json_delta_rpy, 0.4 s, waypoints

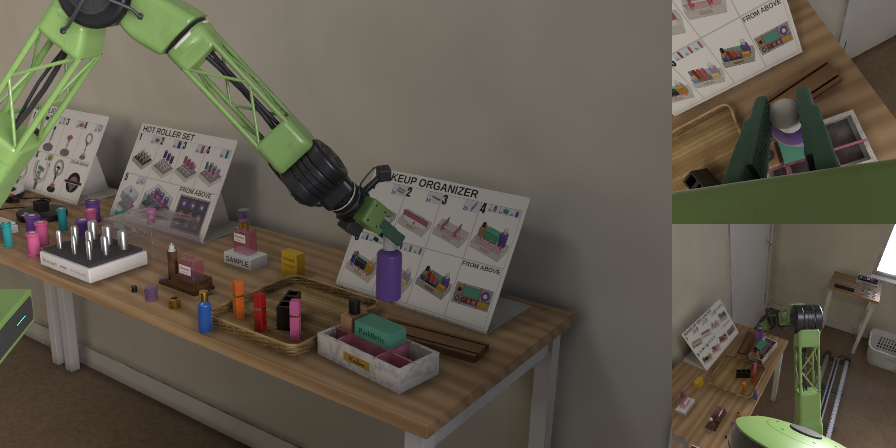R 973 -25 242, 63 43 -64, 56 -83 0, 25. Base. Camera 832 -1494 745, 2 95 -31, 100 -2 0

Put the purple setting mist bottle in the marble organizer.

{"arm": {"position": {"x": 35.4, "y": -62.0, "z": -41.9}, "rotation": {"roll": 0.1, "pitch": -0.3, "yaw": -1.6}, "grip": 0.00}, "base": {"forward": 0.1, "left": 0.0, "turn_left": 0.0}}
